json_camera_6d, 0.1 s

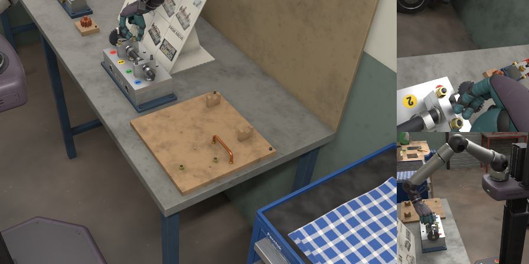R -212 -316 1567, -2 72 69, -92 -29 27, 20, tips 15 29 124, 24 64 125, 6 64 125, -10 40 66, -21 39 60. Base. Camera 971, 3 -73 -69
{"arm": {"position": [-0.212, -0.316, 1.567], "rotation": [-0.402, 0.627, -0.667, -0.915, -0.294, 0.275], "gripper": 0.020, "thumb": [0.015, 0.029, 0.124], "index": [0.024, 0.064, 0.125], "middle": [0.006, 0.064, 0.125], "ring": [-0.010, 0.040, 0.066], "little": [-0.021, 0.039, 0.060]}, "base": [0.000, 0.000, 0.000]}

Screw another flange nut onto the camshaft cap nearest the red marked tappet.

{"arm": {"position": [-0.210, -0.315, 1.565], "rotation": [0.272, 0.668, -0.693, -0.962, 0.165, -0.219], "gripper": 0.020, "thumb": [0.016, 0.029, 0.124], "index": [0.024, 0.063, 0.125], "middle": [0.007, 0.064, 0.125], "ring": [-0.010, 0.040, 0.066], "little": [-0.021, 0.039, 0.060]}, "base": [0.000, 0.000, 0.000]}
